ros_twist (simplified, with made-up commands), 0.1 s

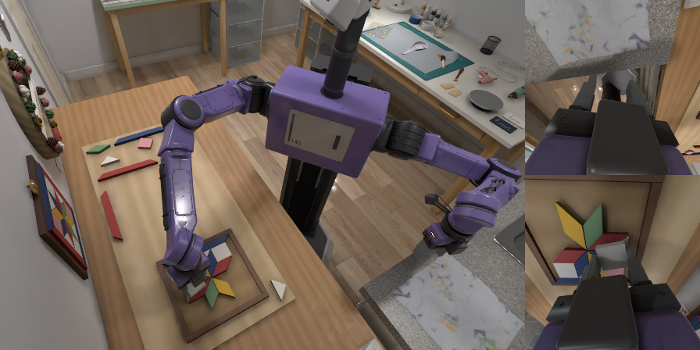R 615 -183 73, -1 -1 -100, 89 -45 0, 48. L 330 390 187, 0 0 -100, 53 -85 0, 55. Base. Camera 863 53 934, -61 -18 -77, -36 93 7

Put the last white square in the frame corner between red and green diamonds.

right_twist: {linear: {x: 0.093, y: 0.076, z: -0.061}, angular: {x: -0.10, y: 0.01, z: -0.49}}
right_gripper: {position: 0.038}
left_twist: {linear: {x: 0.000, y: 0.000, z: 0.000}, angular: {x: 0.00, y: 0.00, z: 0.00}}
left_gripper: {position: 0.055}
cmd_vel: {linear: {x: 0.000, y: 0.000}, angular: {z: 0.00}}
